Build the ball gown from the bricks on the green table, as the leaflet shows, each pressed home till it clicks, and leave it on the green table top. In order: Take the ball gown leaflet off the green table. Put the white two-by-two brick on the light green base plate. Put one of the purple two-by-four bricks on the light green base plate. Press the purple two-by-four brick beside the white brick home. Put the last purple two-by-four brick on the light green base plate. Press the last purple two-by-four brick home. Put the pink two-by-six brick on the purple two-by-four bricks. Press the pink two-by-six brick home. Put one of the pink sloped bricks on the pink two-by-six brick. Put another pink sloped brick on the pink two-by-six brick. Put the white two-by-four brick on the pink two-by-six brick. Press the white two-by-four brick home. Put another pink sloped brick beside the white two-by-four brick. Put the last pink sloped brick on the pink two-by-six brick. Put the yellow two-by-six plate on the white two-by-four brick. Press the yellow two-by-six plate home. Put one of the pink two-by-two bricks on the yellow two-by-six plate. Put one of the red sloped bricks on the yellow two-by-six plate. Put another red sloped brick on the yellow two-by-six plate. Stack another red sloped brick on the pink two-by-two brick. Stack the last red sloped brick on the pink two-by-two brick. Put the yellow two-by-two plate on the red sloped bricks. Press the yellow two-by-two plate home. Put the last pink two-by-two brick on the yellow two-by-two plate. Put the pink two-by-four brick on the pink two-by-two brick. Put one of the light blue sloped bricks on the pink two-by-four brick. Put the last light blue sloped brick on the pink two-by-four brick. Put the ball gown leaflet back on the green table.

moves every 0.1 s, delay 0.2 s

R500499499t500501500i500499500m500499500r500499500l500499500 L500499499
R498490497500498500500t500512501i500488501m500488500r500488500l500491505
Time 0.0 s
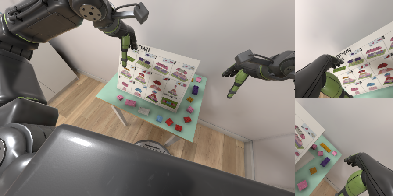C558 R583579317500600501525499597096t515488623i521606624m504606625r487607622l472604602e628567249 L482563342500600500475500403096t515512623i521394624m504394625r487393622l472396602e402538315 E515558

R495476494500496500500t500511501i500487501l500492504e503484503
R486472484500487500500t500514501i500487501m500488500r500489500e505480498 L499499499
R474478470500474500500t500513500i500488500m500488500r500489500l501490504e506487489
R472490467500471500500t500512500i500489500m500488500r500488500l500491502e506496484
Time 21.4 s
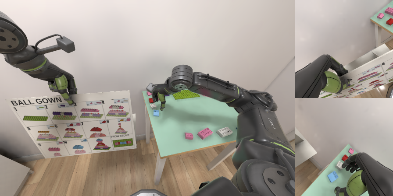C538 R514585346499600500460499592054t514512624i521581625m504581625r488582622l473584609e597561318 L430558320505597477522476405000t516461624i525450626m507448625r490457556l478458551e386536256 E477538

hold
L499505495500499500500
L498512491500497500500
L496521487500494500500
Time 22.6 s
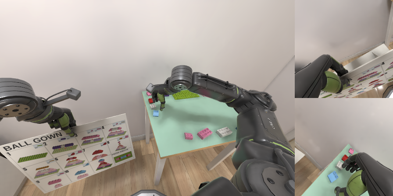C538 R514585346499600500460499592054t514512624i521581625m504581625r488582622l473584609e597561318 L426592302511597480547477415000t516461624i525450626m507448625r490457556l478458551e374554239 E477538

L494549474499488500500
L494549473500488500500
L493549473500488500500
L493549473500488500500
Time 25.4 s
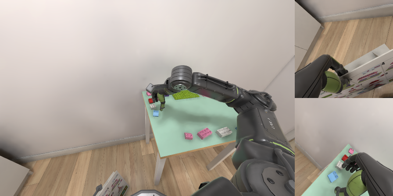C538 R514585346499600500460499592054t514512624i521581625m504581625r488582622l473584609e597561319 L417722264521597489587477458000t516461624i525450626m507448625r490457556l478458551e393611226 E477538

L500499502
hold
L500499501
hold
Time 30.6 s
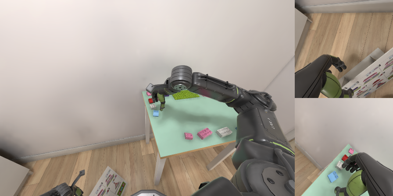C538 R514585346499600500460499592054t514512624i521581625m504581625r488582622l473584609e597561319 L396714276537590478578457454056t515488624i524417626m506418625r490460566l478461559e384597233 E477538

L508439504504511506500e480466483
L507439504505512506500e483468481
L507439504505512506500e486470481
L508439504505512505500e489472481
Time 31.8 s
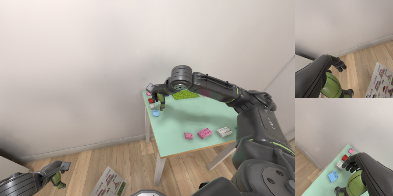C538 R514585346499600500460499592054t514512624i521581625m504581625r488582622l473584609e597561319 L404634284504600494550493414056t515488624i524417626m506418625r490460566l478461559e370561207 E477538

L503465503504507502500
L502476502503505502500
L502487501
L501496500
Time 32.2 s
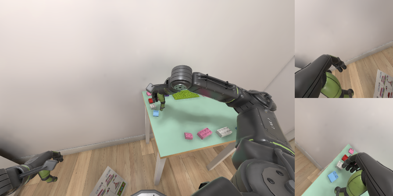C538 R514585346499600500460499592054t514512624i521581625m504581625r488582622l473584609e597561319 L405620285500600500541500409056t515488624i524417626m506418625r490460566l478461559e370558201 E477538

hold
hold
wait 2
R500496500e500497500 L500496500e499494501
R500491500e500491500 L500491500e500488500
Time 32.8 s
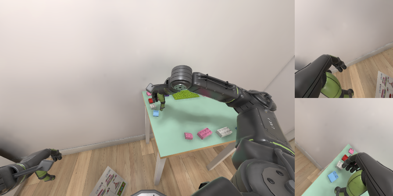C538 R514585346499600500460499592054t514512624i521581625m504581625r488582622l473584609e597561319 L405618285500600501540500408056t515488624i524417626m506418625r490460566l478461559e370557201 E477538

R500485500e500485500 L500485500e500484500
R500481500e500481500 L500481499e500480500
R500476499e500478500 L500476500e500477500
R501472499e499476501 L501472500e500477499
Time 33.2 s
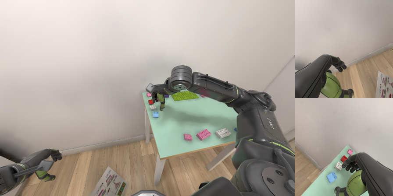C538 R514585346499600500460499592054t514512624i521581625m504581625r488582622l473584609e597560319 L405618285500600501540500408056t515488624i524417626m506418625r490460566l478461559e370556201 E477538

R501476500e500479500 L501476500e500480500
R500479500e499481500 L500478499e500481499
R500478500e500479500 L500478500e500479500
R500478500e500478500 L500479500e500478500
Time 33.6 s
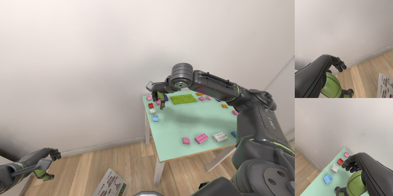C538 R514584346499600500460499592054t514512624i521581625m504581625r488582622l473584609e597559319 L406616285500600501540500408056t515488624i524417626m506418625r490460566l478461559e370555201 E477538

R500477499e500478500 L500478500e500478500
R500478499e500478500 L500478499e500478500
R501477499e500477500 L500477499e500477500
R501480500e500480499 L501479500e500480500
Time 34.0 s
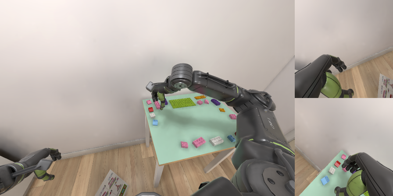C538 R514584346499600500460499592054t514512624i521581625m504581625r488582622l473584609e596559319 L405617285500600501540500408056t515488624i524417626m506418625r490460566l478461559e370555201 E477538

R500480500e500480500 L501479500e500480500
R500478499e500478500 L500478499e500478500
R500477499e500479500 L500477499e500478500
R501477499e500479500 L501478499e500479500
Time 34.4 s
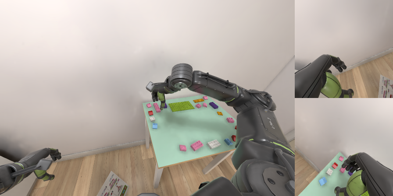C538 R514584346499600500460499592054t514512624i521581625m504581625r488582622l473584609e597559319 L405617285500600501540500408056t515488624i524417626m506418625r490460566l478461559e370555201 E477538

R501481499e501480499 L501481500e500480500
R501487499e502482498 L500486500e499482502
R500492500 L500492499e500489501
hold
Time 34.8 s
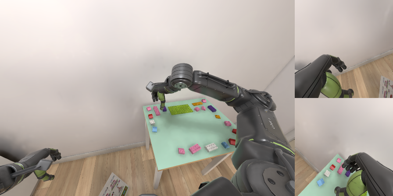C538 R514585346499600500460499592054t514512624i521581625m504581625r488582622l473584609e597560319 L405617285500600501540500408056t515488624i524417626m506418625r490460566l478461559e370556201 E477538

R501499499
hold
hold
hold
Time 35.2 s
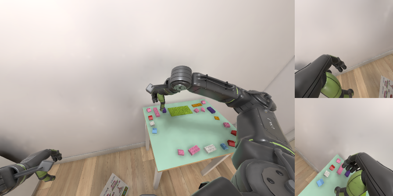C538 R514586346499600500460500592054t514512624i521581625m504581625r488582622l473584609e597561318 L405618285500600500540500408056t515488624i524417626m506418625r490460566l478461559e370557201 E477538

B500498499
B500492498
B500483496
B499474493
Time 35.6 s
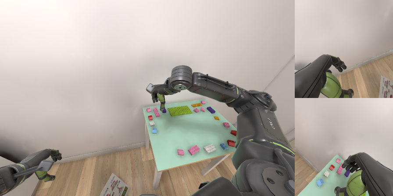C538 R514585346500600501460499592054t514512624i521581625m504581625r488582622l473584609e598561319 L406619285501600501540500408056t515488624i524417626m506418625r490460566l478461559e371557201 E477538

B499466491
B498458489
B498451487
B498445486
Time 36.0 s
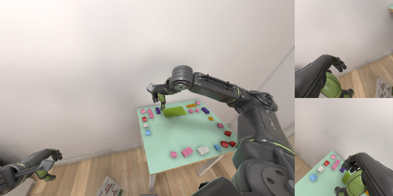C538 R514585346499600500460499592054t514512624i521581625m504581625r488582622l473584609e598561318 L406618285500600501540500408056t515488624i524417626m506418625r490460566l478461559e371557202 E477538

B498441485
B498439484
B497436483
B497434482
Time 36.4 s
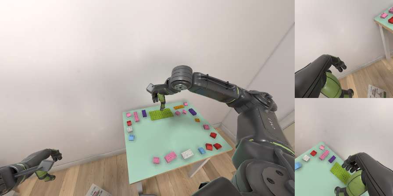C538 R514585346499600500460499592054t514512624i521581625m504581625r488582622l473584609e597561318 L406618285500600500540500408056t515488624i524417626m506418625r490460566l478461559e370557201 E477538

R502499499 B497435483
B498437483
B498440484
B498444485
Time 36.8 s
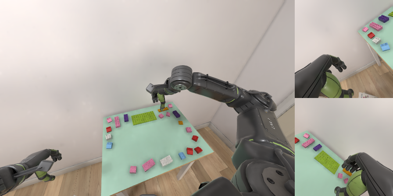C538 R514585346499600500460499592054t514512624i521581625m504581625r488582622l473584609e597561318 L405618285500600500540500408056t515488624i524417626m506418625r490460566l478461559e370557201 E477538

B498449487
B498454488
B499461490
B499469492
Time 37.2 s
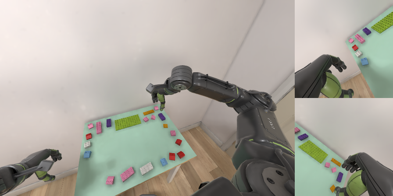C538 R513586345499600500460499592054t514512624i521581625m504581625r488582622l473584609e594561318 L405618285500600500540500408056t515488624i524417626m506418625r490460566l478461559e367557199 E477538

L498500499 B499477494
B500486496
hold
hold
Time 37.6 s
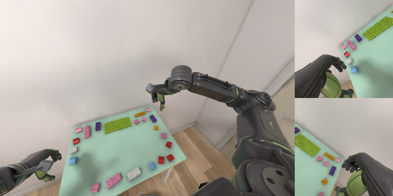C538 R513586345499600500460499592054t514512624i521581625m504581625r488582622l473584609e596561318 L405618285500600500540500408056t515488624i524417626m506418625r490460566l478461559e369557200 E477538

hold
hold
hold
hold
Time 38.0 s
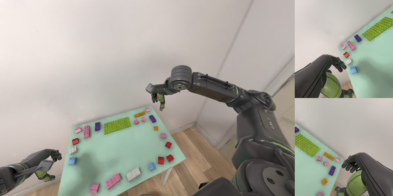C538 R514585346499600500460499592054t514512624i521581625m504581625r488582622l473584609e598561319 L406618285500600500540500408056t515488624i524417626m506418625r490460566l478461559e371557201 E477538

hold
hold
hold
E502502
E519514
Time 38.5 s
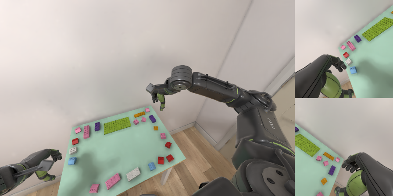C538 R514585346499600500460499592054t514512624i521581625m504581625r488582622l473584609e597561319 L405618285500600500540500408056t515488624i524417626m506418625r490460566l478461559e370557201 E477538

E546535
E571555
E580562
E566551
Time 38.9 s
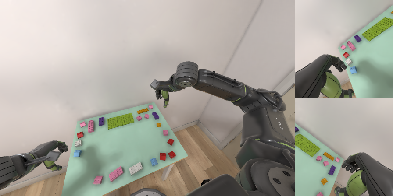C543 R526584344499600500470499595054t514512624i521581625m504581625r488582622l473584609e606559308 L412616296500600500530500404056t515488624i524417626m506418625r490460566l478461559e368555216 E483543

hold
hold
hold
hold
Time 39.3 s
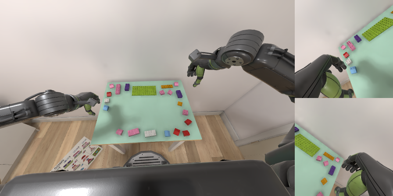C554 R555580336500600501496499600054t514512624i521581625m504581625r488582622l473584609e623555281 L433613320500600500504500400056t515488624i524417626m506418625r490460566l478461559e369551254 E498555

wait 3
Ri500501500
Rt500495501i501506502m500503501r500495499l500499500
Rt500486501i501515501m501511501r500477490l502485499
Rt501480500i502517500m502519501r501463471l505463486
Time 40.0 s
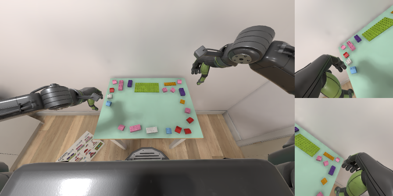C555 R556580336500600501497499600056t514511624i521583626m504582625r488581622l473584609e624555279 L434612320500600500503500400056t515488624i524417626m506418625r490460566l478461559e369551256 E499555

Rt501481498i502515498m502521499r502466454l506458466
Rr502481457l504471456
Ri501506499r501495474l501491465
hold
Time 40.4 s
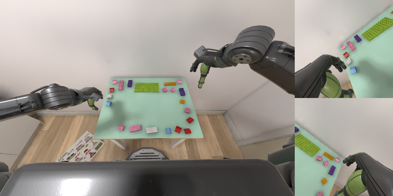C555 R556580336500600501497499600096t515490624i523602625m506604626r489541577l479539578e624555279 L434612320500600500503500400056t515488624i524417626m506418625r490460566l478461559e369551256 E499555

Rl500502495
R501497501500497500500t500510501i500486501m500489500r500500498l501501498 L500495501500502500500t500497500i500501500m500501500
R502492505500491500500t500511501i500485501m500487500 L500487505500507500500t500493500i500503500m500504500r500500498l500500498
R504499511500482500500t500514501i500487500m500488500 L499487512500515500500t499500500i500501500m500501500r500500501l501500500
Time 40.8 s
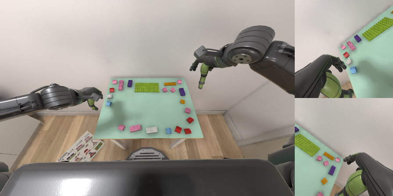C555 R557579336500600501495499600096t515490624i524602625m506604625r490540567l478539561e624555279 L434612321500600500501500400055t515488624i524417626m506418625r490460566l478461559e369551256 E499555

R507519518500472500500t500512500i500489500m500488500 L499498520500524500500t500502500r500500501
R508536523500465500500t500512500i500495500m500488500 L498508526500530500500r500500501l500500501
R509543525500463500500t500506500i500495500m500494500 L498514528500533500500
R508544524500464501500t500505500i500496500m500495500 L498516528501533499500
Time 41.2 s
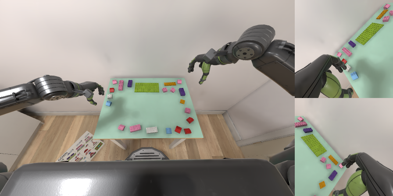C555 R559589345500600499451501587061t515508624i524585626m506585625r490540566l479539560e626558275 L433612331500600499463499407054t515488624i524419626m506419625r490460566l479461559e369550256 E499555

R507542522501466501500t500502500i500499500m500499500 L498516526501531499500
R507540521501466500500t500511499i500495499m500494499r500500498l500500498 L497516526501530500500
R507540521501466500500t500504500i500498500m500498500r501500500l500500499 L498516526501530500500
R507540521501466500500t500499500i500499500r500500501l500500501 L498516525501531500500
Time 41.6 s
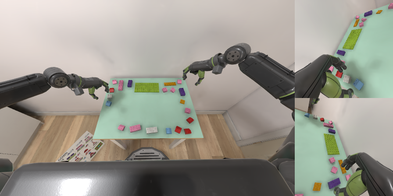C555 R562605354500600499418500557054t515513624i524582625m506582625r490540566l479539559e622566280 L431619341500600499429499430054t515488624i524419626m506419625r490460566l478461559e372552266 E499555

R507540521501467499500t500496500r500500501l500500501 L499516524501530500500
R507539520501468499500m500501500 L499518523501528500500
R506536516501473500500t500499500 L499519519502524500500
R504533510501481500500 L499521513502517499500
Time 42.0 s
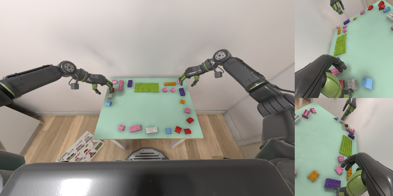C555 R565623364500600500401500511053t515513624i524581625m506581625r490540566l478539560e608574293 L431627352500600499405499467054t515488624i524419626m506419625r490460566l478461559e381558280 E499555

R503525504501489499500 L499518507501510500500
R502512500 L500509502
L500501499
R501499499500500500500 L500499498500501500500
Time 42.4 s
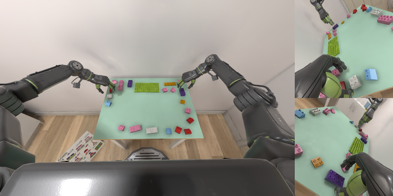C555 R566634367500600500400500492054t515512624i524581625m506581625r490540566l478539560e598577299 L431634356500600500401500484054t515488624i524419626m506419625r490460566l478461559e387564287 E499555

hold
hold
L499510498501499501500t500495500i500505500m500505500
L498521497
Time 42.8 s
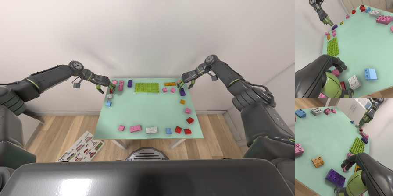C555 R566634367500600500400500492054t515512624i524581625m506581625r490540566l478539560e598577300 L430634356500600500401500485054t515488624i524419626m506419625r490460566l478461559e388564287 E499555

L499525497500499500500t500495500i500505500m500505500
L500521499t500496500i500505500m500505500
L501512499t500496500i500506500m500505500
L500503499t500496500i500506500m500505500
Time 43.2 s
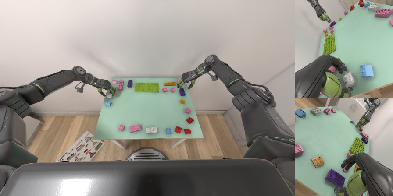C555 R566634367500600500400500492054t515512624i524581625m506581625r490540566l478539560e598577300 L430645355500600500401500484041t515482624i524426626m506426625r490460566l478461559e389569287 E499555

Lt500496500i500506500m500505500
Lt499496500i500506500m500505500
Lt499496500i500506500m500505500
Lt500496500i500506500m500505500
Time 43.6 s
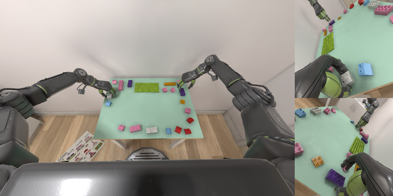C555 R566634367500600500400500492054t515512624i524581625m506581625r490540566l478539560e598577300 L430645355500600500401500484031t515478624i524432626m506431625r490460566l478461559e389570287 E499555

Lt500499500i500502500m500501500
Lt501489498i499505498m500504498r500500499l501500499
Lt502479494i499509496m499508496r500500497l501500497
Lt503473492i498512496m499511495
Lr500500497
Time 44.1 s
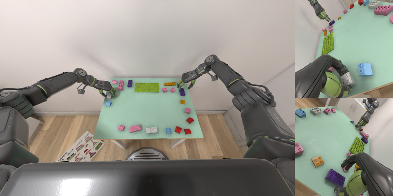C555 R566634367500600500400500492054t515512624i524581625m506581625r490540566l478539560e598577300 L430645355500600500401500484028t515477625i524435626m506434625r490460566l479461559e389570287 E499555

Lt502474492i498514496m500512496r500500497l500500498
Ll501500498
Lr500500497l501499498
Lr500500497l500499498
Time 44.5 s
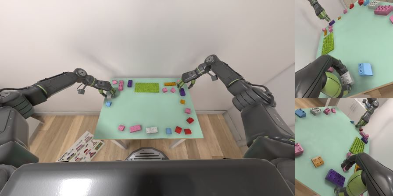C555 R566634367500600500400500492054t515512624i524581625m506581625r490540566l478539560e598577300 L430645355500600500401500484026t515476624i523435625m506434625r490460561l479461555e389570287 E499555

L500498498
Lm499512495r500499497l500500498
hold
L501499499l500499498
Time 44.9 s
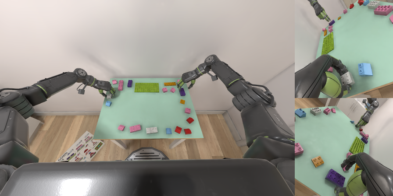C555 R566634367500600500400500492054t515512624i524581625m506581625r490540566l478539560e598577300 L430645355500600500401500484026t515476624i524435625m507434625r490460558l479460553e389569287 E499555

hold
L504493500500499500500t503474492r499499499e500493501
L508481501500496500500
L520474506500488500500
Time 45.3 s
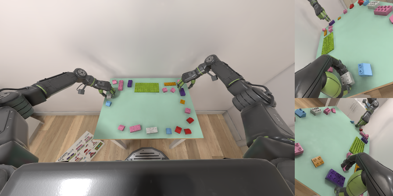C555 R566634367500600500400500492054t515512624i524581625m506581625r490540566l478539560e598577300 L430645355500600500401500484026t515476624i524435625m506434625r491459557l478459551e389568287 E499555

L538476512499477500500r500498499
L547482515499472499500e509483514
L547490515500473499500e514478518
L542496513500474500500
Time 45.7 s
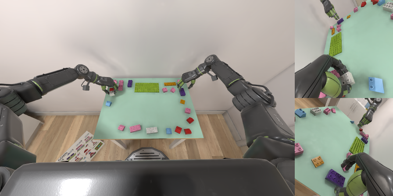C555 R566634367500600500400500492054t515512624i524581625m506581625r490540566l478539560e598577300 L442636359500600500408500460026t515476624i524435625m506434625r490457556l478459551e389561290 E499555

L538497512499476500500
L535497511500479499500
Re498500500 L533499510500480499500e526492519
Re499496502 L535500510499478499500e524509516
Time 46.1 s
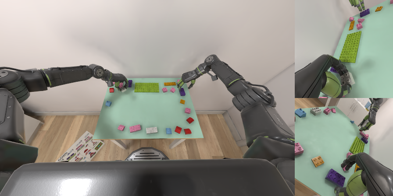C555 R566634367500600500400500492054t515512624i524581625m506581625r490540566l478539560e598577300 L462634367500600500431500428026t515476624i524435625m506434625r490457556l478459551e399551299 E499555

L541500512500474499500e529522516
L547500516501471499500
L552502518501468499500
L552504518500468500500
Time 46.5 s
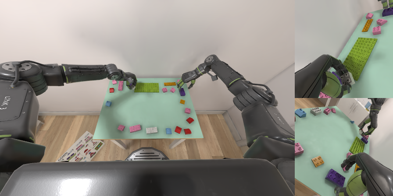C555 R566634367500600500400500492054t515512624i524581625m506581625r490540566l478539560e598576300 L477634372502600500457501410026t515476624i524435625m506434625r490457556l478459551e413557307 E499555

L542509513500474500500
L526513508501483500500
L511510503501491500500
hold
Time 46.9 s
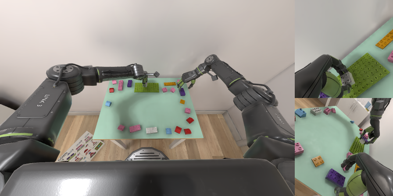C555 R565634367500600500400500492054t515512624i524581625m506581625r490540566l478539560e597576300 L497637379502600501496501400026t515476624i524435625m506434625r490457556l478459551e435565312 E499555

L498499499
hold
hold
hold
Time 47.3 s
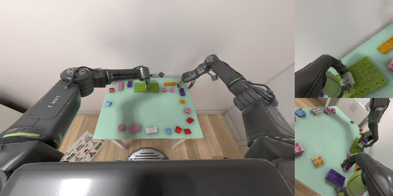C555 R565634367500600500400500492054t515512624i524581625m506581625r490540566l478539560e598576300 L499639379502600502501502400026t515476624i524435625m506434625r490457556l478459551e437566313 E499555

L499500499
L498502500500499501500
L497504500499498501500
L497504499499499501500
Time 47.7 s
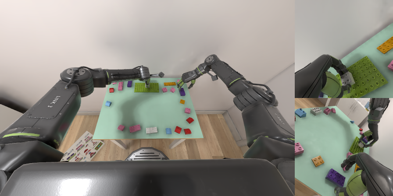C555 R565634367500600500400500492054t515512624i524581625m506581625r490540566l478539560e598576300 L498640380502600502501502400026t515476624i524435625m506434625r490457556l478459551e438566313 E499555

L498503500499499501500
L498502501
L498502501
L497502500
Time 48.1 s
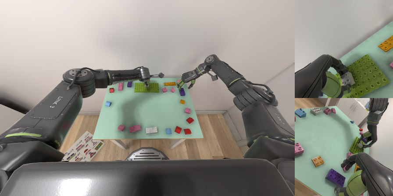C555 R565634367500600500400500492054t515512624i524581625m506581625r490540566l478539560e598576300 L498642380500600500504500400026t515476624i524435625m506434625r490457556l478459551e439567313 E499555

L497502500
L497503500
L497504500e503500500
L497506500
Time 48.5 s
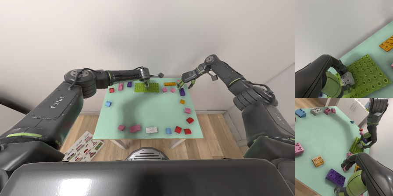C555 R565634367500600500400500492054t515512624i524581625m506581625r490540566l478539560e597576300 L497642381500600500504500400026t515476624i523435625m506435625r490457556l478459551e439568313 E499555

L497508500
L497510500i499512497m500510497
L497511499
L499500500500500500500i498512496m499510496
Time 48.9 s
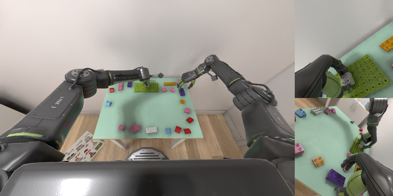C555 R565634368500600500400500492054t515512624i524581625m506581625r490540566l478539560e597576301 L497643382501600501503501400026t515477624i523436625m506436624r490457556l478459551e440568313 E499555

L498500500
L498501500
hold
hold
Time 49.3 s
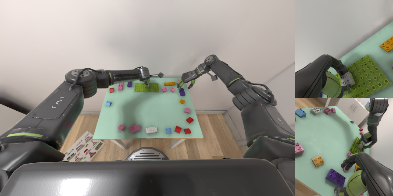C555 R565635367500600500400500492054t515512624i524581625m506581625r490540566l478539560e597576300 L497643381501600500503500400026t515477624i523436625m506436624r490457556l478459551e439567313 E499555

hold
L498501498
hold
L497500498500500501500
hold
